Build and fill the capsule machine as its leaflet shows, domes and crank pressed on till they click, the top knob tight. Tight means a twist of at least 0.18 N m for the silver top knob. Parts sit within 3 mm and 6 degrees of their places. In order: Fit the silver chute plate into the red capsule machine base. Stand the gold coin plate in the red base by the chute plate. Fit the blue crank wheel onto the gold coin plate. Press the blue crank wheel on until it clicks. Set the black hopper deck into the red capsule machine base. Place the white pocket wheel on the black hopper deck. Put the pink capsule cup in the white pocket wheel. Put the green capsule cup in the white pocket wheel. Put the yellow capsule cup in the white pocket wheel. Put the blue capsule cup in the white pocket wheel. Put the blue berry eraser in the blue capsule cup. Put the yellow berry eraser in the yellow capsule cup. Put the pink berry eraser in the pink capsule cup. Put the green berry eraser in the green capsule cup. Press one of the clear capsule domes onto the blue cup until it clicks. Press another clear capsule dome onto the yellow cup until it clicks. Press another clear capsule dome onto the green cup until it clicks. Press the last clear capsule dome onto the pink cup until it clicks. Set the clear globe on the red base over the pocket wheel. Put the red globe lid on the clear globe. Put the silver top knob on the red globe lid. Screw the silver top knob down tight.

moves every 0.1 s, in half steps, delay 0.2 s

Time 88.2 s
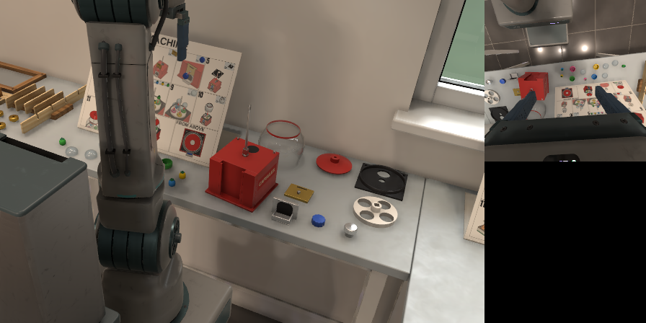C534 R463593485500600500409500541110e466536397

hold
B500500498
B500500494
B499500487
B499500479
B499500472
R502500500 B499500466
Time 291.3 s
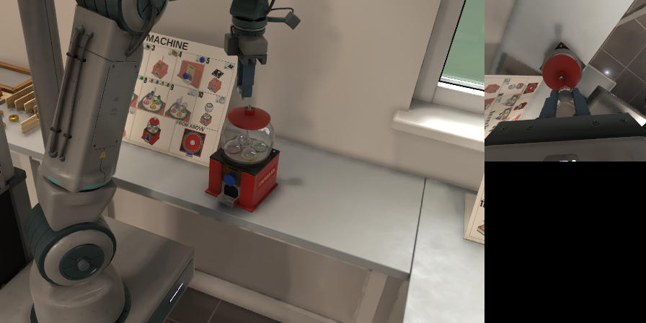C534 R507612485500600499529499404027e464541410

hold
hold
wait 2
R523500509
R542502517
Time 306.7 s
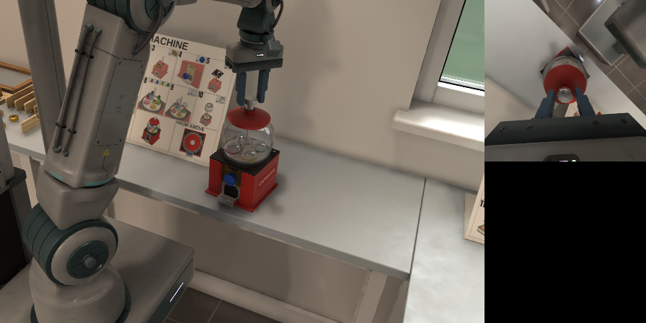C534 R513619488501600500414500449037e466543416

R500500500500382500500
R500500500500382500500
R500498500500382500500
R500498498500390500500e506502497
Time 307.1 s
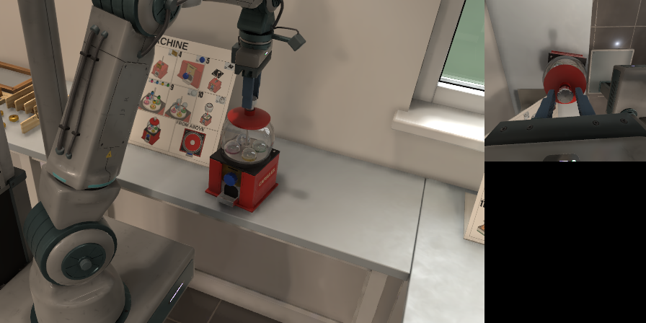C534 R513619488501600500479500402037e468543414

R500500498500428500500
R500500500500472500463
R500500500500496500500
hold
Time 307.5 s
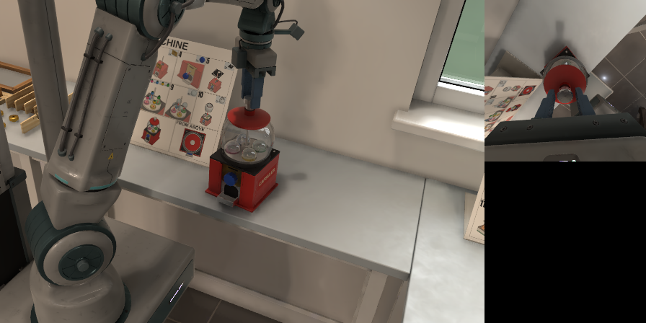C534 R513619488500600499540499408037e470543413

hold
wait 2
R500500500500546500500
R500500500500592500500
R500500500500616500500
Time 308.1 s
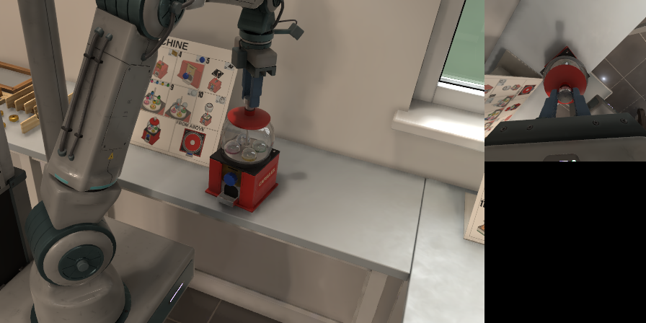C534 R513619488500600500538499408027e470543414

R500500500500618500500
R500500500500618500500
R500500500500618500500
R500500500500618500500
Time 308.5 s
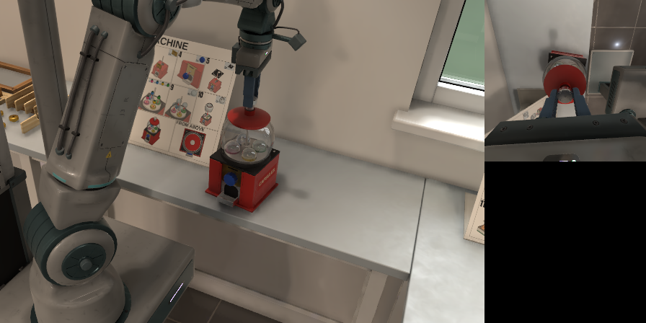C534 R513619488500600499460500408027e468543415

R500500500500618500500
R500500500500618500500
R500500500500620500500
R500500500500620500500
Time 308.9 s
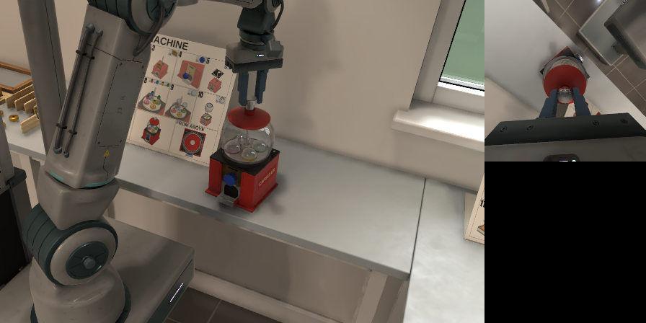C534 R513619488500600499405500467027e467543416

R500500500500618500500
R500500500500618500500e487500510
R500500500500618500500
R500500500498618500500
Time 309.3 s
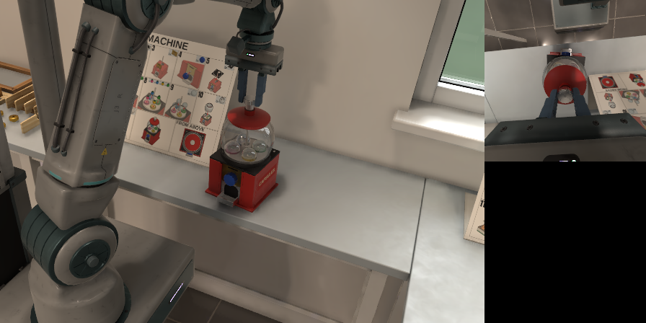C534 R512619488500600500412500548027e465543417

R500500500498618500500
R502500500498618500500
R502500500498618498500
R502500500498618498500
